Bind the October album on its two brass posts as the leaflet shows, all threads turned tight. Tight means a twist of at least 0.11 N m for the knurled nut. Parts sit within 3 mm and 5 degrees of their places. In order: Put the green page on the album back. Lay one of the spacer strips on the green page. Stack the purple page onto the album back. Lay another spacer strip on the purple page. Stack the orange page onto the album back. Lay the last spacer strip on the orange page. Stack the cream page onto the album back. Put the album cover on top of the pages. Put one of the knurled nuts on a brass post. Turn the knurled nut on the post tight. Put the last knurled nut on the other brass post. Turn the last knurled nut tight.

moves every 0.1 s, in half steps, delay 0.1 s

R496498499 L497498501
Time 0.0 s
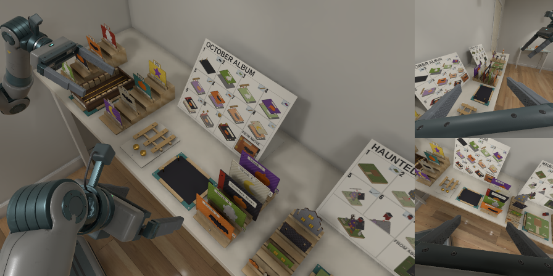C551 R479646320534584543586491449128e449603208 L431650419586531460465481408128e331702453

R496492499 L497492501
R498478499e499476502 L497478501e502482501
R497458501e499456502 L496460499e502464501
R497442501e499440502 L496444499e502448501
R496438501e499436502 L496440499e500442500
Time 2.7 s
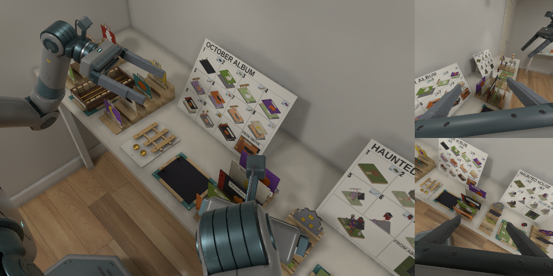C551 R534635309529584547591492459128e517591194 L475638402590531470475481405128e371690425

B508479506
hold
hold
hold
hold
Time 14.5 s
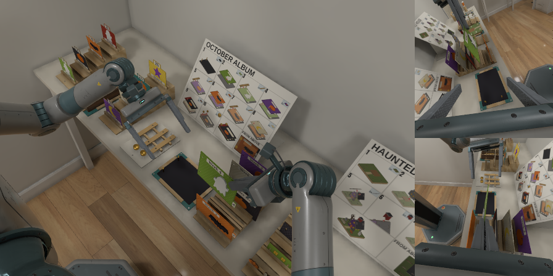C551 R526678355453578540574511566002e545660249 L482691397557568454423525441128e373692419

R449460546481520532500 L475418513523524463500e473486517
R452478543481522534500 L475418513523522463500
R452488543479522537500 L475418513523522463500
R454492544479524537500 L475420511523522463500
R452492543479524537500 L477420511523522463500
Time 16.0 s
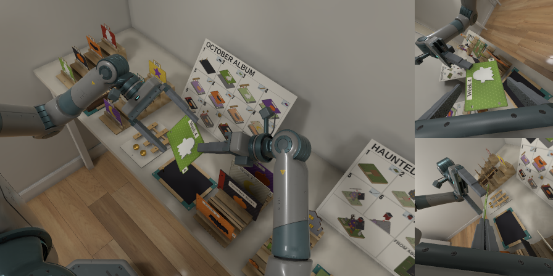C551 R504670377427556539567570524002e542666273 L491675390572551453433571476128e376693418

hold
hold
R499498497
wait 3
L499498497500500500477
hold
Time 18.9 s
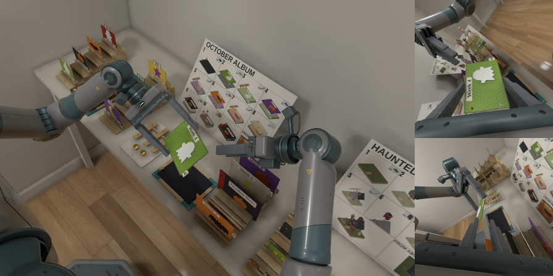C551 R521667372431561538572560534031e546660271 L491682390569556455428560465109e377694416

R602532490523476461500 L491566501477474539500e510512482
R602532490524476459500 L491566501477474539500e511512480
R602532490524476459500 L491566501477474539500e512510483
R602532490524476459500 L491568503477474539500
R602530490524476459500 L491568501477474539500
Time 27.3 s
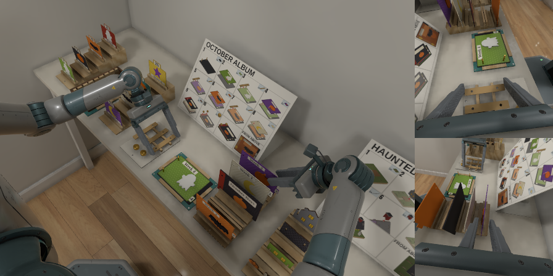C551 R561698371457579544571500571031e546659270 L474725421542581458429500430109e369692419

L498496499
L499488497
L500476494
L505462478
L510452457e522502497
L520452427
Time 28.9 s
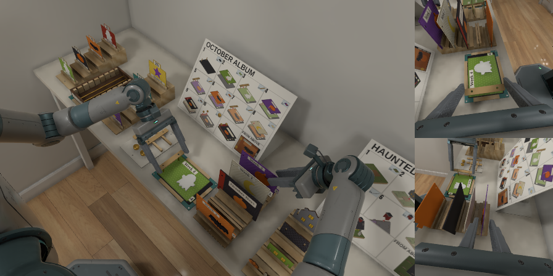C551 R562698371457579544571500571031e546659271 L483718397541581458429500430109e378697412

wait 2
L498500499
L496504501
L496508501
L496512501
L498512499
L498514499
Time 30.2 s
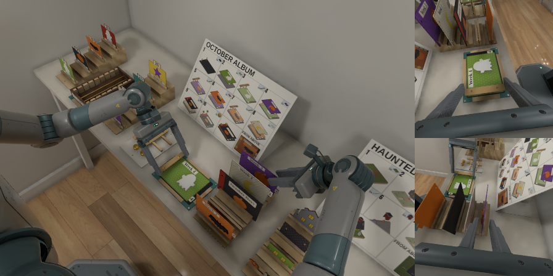C551 R561698371457579544571500571031e546659271 L483722397542581458429500430110e376698411

L498514499
L498512499
L496510499
hold
hold
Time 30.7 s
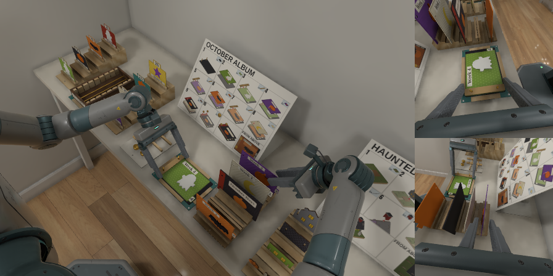C551 R562698371457579544571500571031e546659271 L483726397542581458429500430109e376699411

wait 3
L497500501
hold
hold
R498498499500500500470 L497500501499500502519
hold
hold
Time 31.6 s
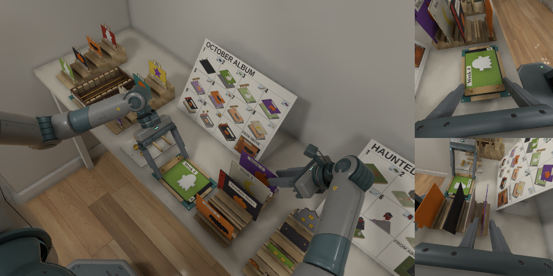C551 R562698371457579544571500571017e546659271 L483726397541581458429500430123e375699410

hold
R496492501 L496490501
R496484501 L492476506
R492464504 L488452511501502496500
R488442511497502501500e506484521 L484426518503504492500e499482523
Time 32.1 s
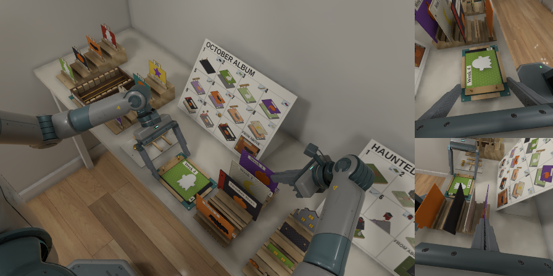C551 R561697371457579544571500571002e546659271 L482725398541581458429500430128e376698411

R478418522496504505500 L485406520507510485500
R465400537493504508500 L489396522510514476500
R455390548491506510500 L494390519513520468500
R445386558490506511500 L496390518516522463500
R438396553487508515500 L497390516517524461500e489478528
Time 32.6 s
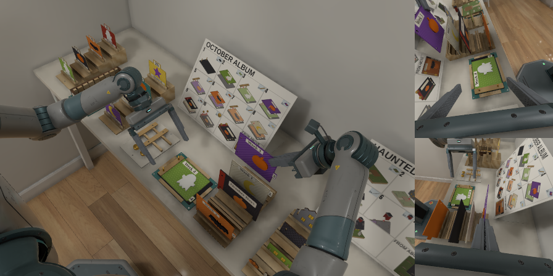C551 R557681377455579542573506568002e548654276 L480707402548578459424513436128e374694417

R431414543485512520500 L497390516518526459500e490480524
R424440527483516526500 L499390516518526459500
R417466515481520532500 L499390515518526459500
R412484505480522535500 L499390515518526459500
R410494500479522537500 L498390514516526459500
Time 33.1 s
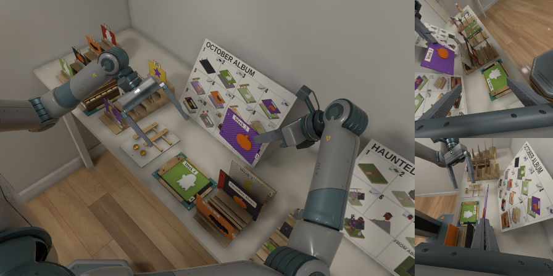C551 R543668384447576538577524560002e548649286 L480686405561568459422541453128e371690422

R408496497479524537500 L500390513516526459500e504478520
R406498497479524537500 L500394513516526459500e509482518
R406498497479524539500 L510412501516522463500
R406498497479524539500 L527440488514518471500
R413496497479522537500 L549478468509512480500
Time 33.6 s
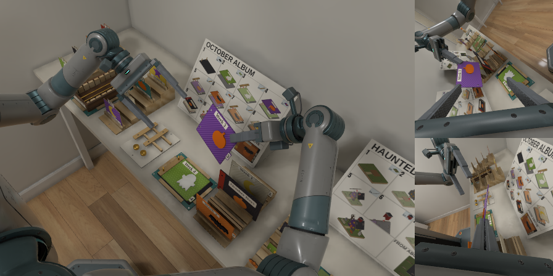C551 R525667384435566537576551542002e546656285 L481666408570555455430565471128e371685426

R419496496480522535500 L569516451
R432498496484518530500 L578538443
R451498496489512522500 L574548449e557530456
R469498498494508513500 L559542461501500498500
L540532475
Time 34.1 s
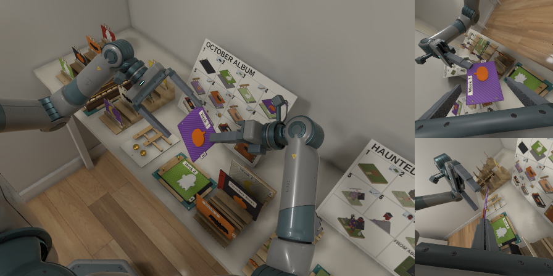C551 R512667384427557539568569525002e542663282 L494670399571552453433570476128e381688422

L524520485
R496498499499500502500
hold
hold
L498498499
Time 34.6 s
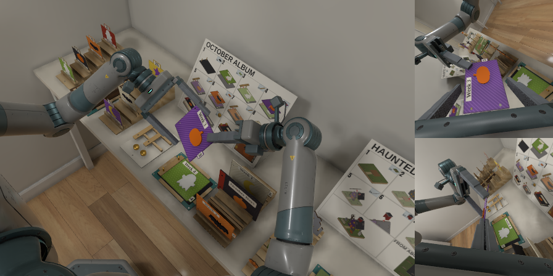C551 R511667384427555539566571524002e542664282 L499673397572552453433571476128e384691418

hold
hold
L498498499500500500477
hold
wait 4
R498498499501500498529
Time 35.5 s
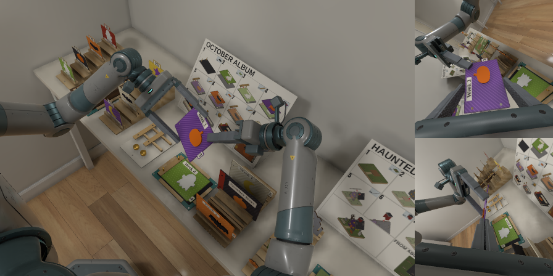C551 R511667384426555539566571524002e542664282 L499673397572552453433571476109e384691418

hold
hold
R496498499500500500500
R504494495
R514486490e501496503
R528478478501500498500e508488494 L496502499499498502500
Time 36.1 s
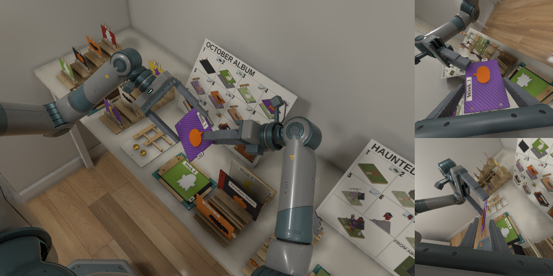C551 R511667384427556539567571524031e542664282 L499673397572552453433571476109e384691418

R544474462504496495500e514482484 L494508498496496505500
R548482442509492486500e516482463 L491524495492492512500
R543502426514486477500 L486540491487486521500
R533524414518482470500 L482556490482482528500
R524542409522478465500 L478566489481478534500
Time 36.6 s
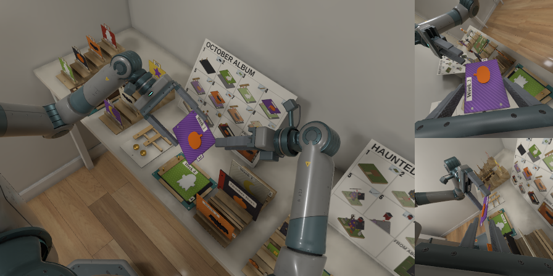C551 R519665375429559539571564530031e544661276 L498677396570555454430564470109e384692417

R519550405523476463500 L477572488477476537500
R517554404523476461500 L477574488477474539500
R516554406523476461500 L477572488477474539500e497518478
R518554407523476461500 L477574488477474539500e499518477
R518554407523474461500 L477574486477474539500e500518475
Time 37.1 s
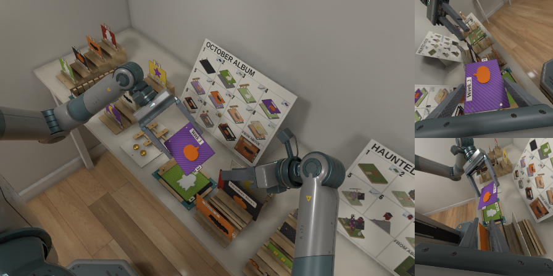C551 R523675357440570539578539550031e544663257 L494692394563564456424540449109e381695414

R518554407524474459500 L477574488477474539500e499516477
R515554410523476461500 L477576486477476537500e501516477
R514558414521476463500 L482582486478480535500e502518475
R509566429519480468500 L488586485479484531500e504518476
R501578452514484477500 L494586487484490524500e506516477
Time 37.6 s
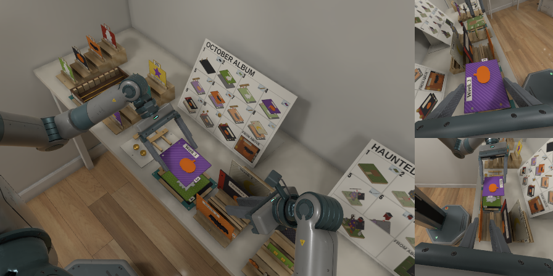C551 R527686339452577542574510566031e540663235 L490707392553572454427512433109e381699409

R495588477509490486500 L498572493488494517500e502512480
R489590496 L499550496
R488578504 L498530499
R489560507 L498514499
R490538505
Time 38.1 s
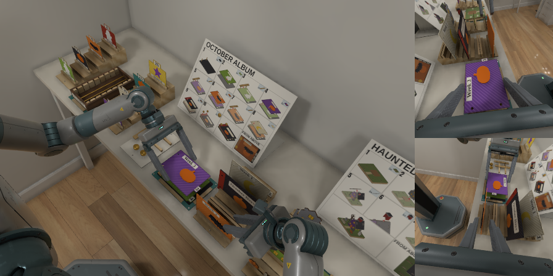C551 R527702336456578544571500571031e534666226 L490719390547573451428500430109e381701406

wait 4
R498498499
hold
L498500499
L498502499
L498506499
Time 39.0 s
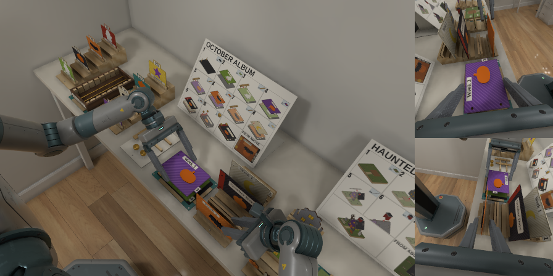C551 R526706336456579544571500571031e533668226 L490719390547573451429500430109e381701405

L496510501
L496512501
L496514501
L498514499
L498514499
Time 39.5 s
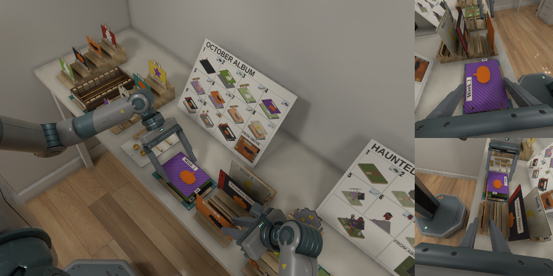C551 R526706336456579544571500571031e533668226 L490721390547573451429500430109e380702405

L498514499
L498514499
L498514499
L497512501
L497510501
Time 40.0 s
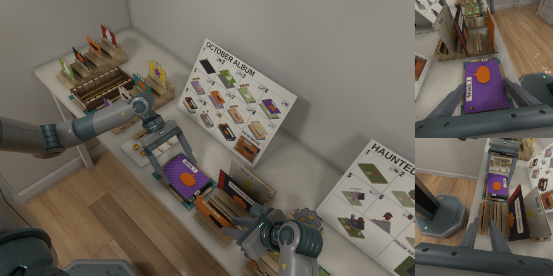C551 R526706336456579544571500571031e533668226 L490724390547573451428500430109e380702404

hold
hold
hold
L496500499500500500510
L496500499500500500508
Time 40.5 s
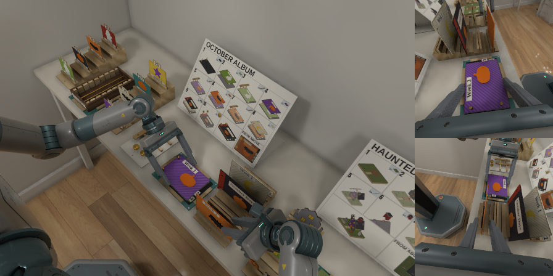C551 R526706336456579544571500571031e533668226 L490726390548573451428500430109e379702404

hold
L498498499
L497490501
L497476501
L489458513502500501500
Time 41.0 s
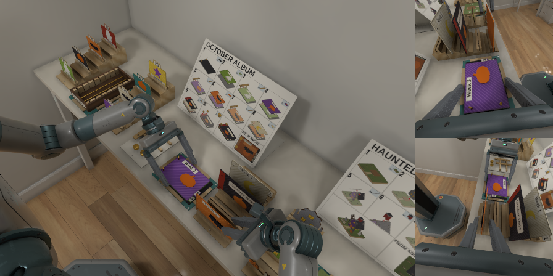C551 R526706336456579544571500571031e533668226 L490725390548573451428500430117e379702404

L478444535505500504500e506478533
L460446565508500509500e496468549
L440458592513500513500e484460560
L426470615514500515500e471454568
L421478626518500516500e466450571
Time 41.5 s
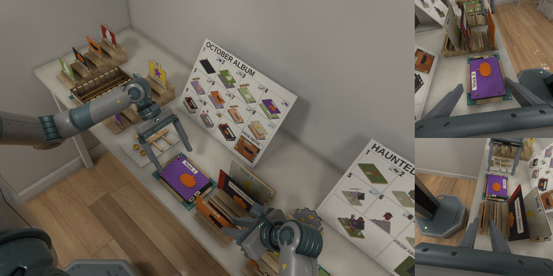C551 R526706336456579544571500571031e533668226 L484717400544578455429500430117e378698410

L420488627518500516500e464448566
L421498626518500516500e462452559
L430508610516498516500
L442514586513500513500
L462512557
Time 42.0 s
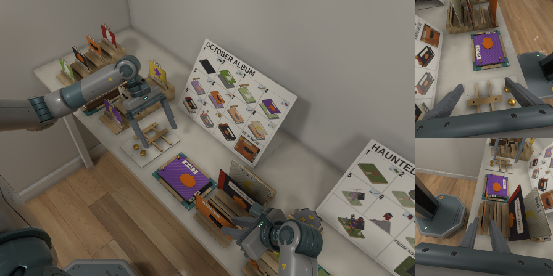C551 R526706336456579544571500571031e533668226 L469716424536586464429500430117e371689423

L479508531504500506500
hold
hold
hold
hold
L496510499
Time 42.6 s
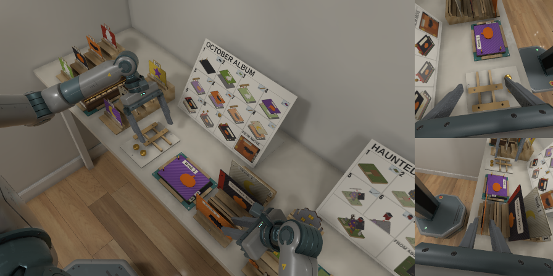C551 R526706336456579544571500571031e533669226 L466717429533588467429500430117e368687425

L496522501
L497534501
L497540501
L500534500
L498526499
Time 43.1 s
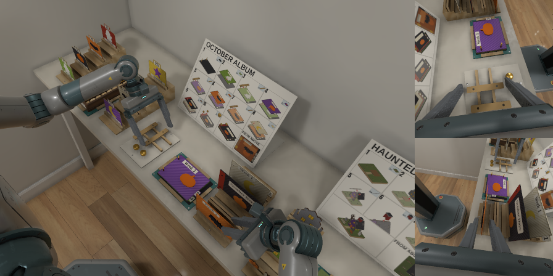C551 R526706336456579544571500571031e533669226 L466723430533588467429500430117e367688424

L499514497501500498500
hold
hold
hold
hold
L498498499500500500488
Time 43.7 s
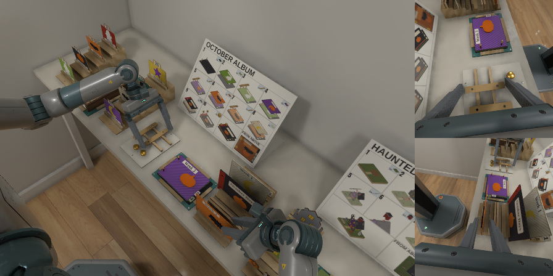C551 R526706336456579544571500571031e533669226 L466725429533588467429500430117e366689423

hold
hold
hold
L498492499
L501480496
L508464482e517500499
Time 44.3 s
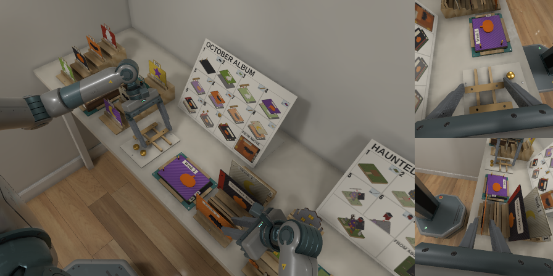C551 R526706336456579544571500571031e533669226 L466725429533588467429500430109e366689423

L519454456
L533452425
L547460395
L556470380e557512479
L561480373e561508482
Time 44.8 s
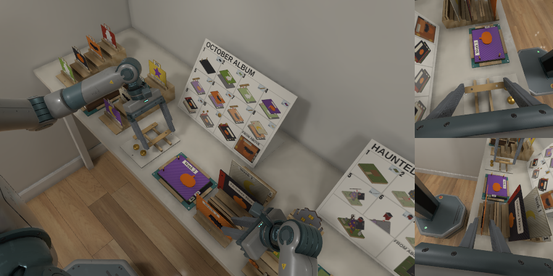C551 R526706336456579544571500571031e533669226 L470718420533588467429500430109e371689422

L556492388
L546506412
L531514443
L516516470
L506514487
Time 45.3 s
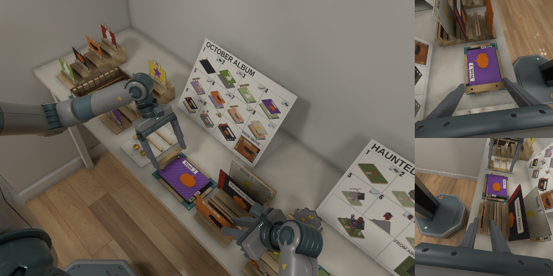C551 R526706336456579544571500571031e533668226 L480717401533589467429500430109e381692418

hold
hold
hold
hold
hold
L496500499
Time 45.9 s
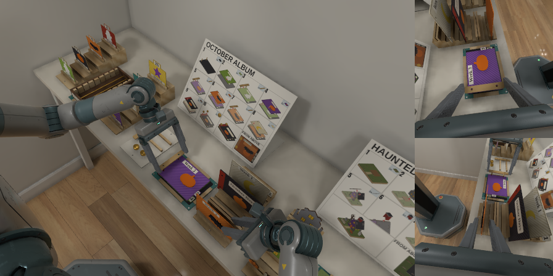C551 R526706336456579544571500571031e533668226 L482719399533588467429500430109e381693417

L496504499
L496508499
L497510501
L497512501
L497512501
L498512499
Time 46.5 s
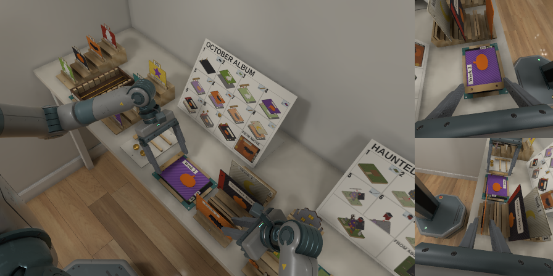C551 R526706336456579544571500571031e533668226 L482720399533588467429500430109e381693417

L498512499
L498512499
L498512499
L498510499
L497510501
